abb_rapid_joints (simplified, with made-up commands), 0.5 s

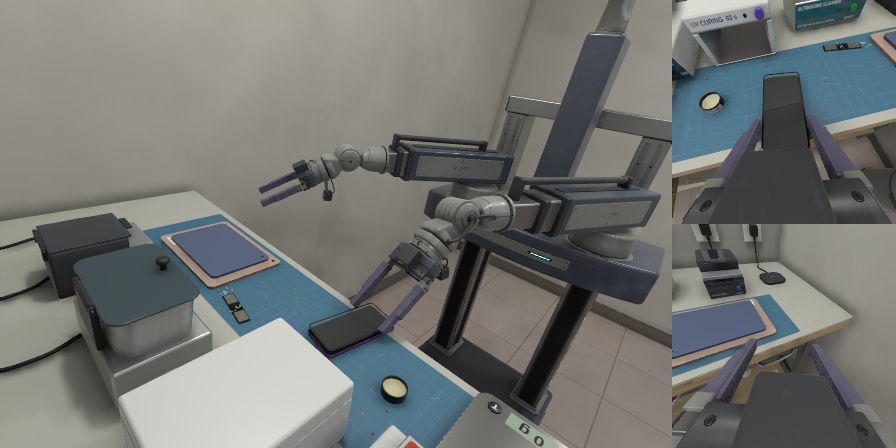R joints 31 8 8 0 -28 0, 586 -492 75, 76 -45 -47, -51 -86 0, 80. L joints -23 28 55 -14 -45 19, 667 -46 25, 72 -12 -68, -17 -99 0, 67. Torso joints 598. Camera 1093 226 419, -67 -61 -42, -70 70 12
T_ROB_R: MoveAbsJ [31.0,7.5,7.5,0.1,-28.1,-0.2], v10, fine, tool0;
T_ROB_R: g_MoveTo 80.0;
T_ROB_L: MoveAbsJ [-22.7,28.4,55.0,-13.5,-44.6,19.0], v10, fine, tool0;
T_ROB_L: g_MoveTo 67.2;
Set_torso [598.4];

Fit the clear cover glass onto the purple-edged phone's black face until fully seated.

T_ROB_L: MoveAbsJ [-22.7,30.4,56.9,-13.3,-45.8,18.6], v20, fine, tool0;
T_ROB_L: g_MoveTo 80.0;
